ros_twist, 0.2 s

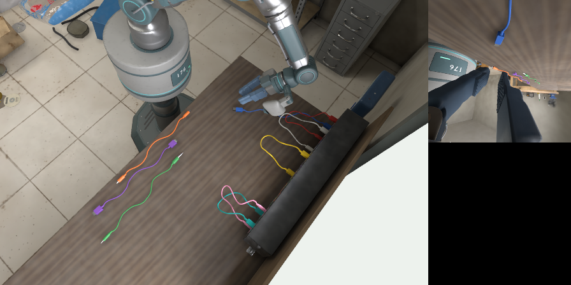R 473 -48 103, -63 -50 -59, 53 -84 14, 21. Base. Camera 658 -609 1067, -18 34 -92, 87 50 1

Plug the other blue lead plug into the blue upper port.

twist: {linear: {x: -0.001, y: 0.001, z: -0.065}, angular: {x: -0.05, y: 0.08, z: -0.17}}
gripper: {position: 0.021}
cmd_vel: {linear: {x: 0.000, y: 0.000}, angular: {z: 0.00}}
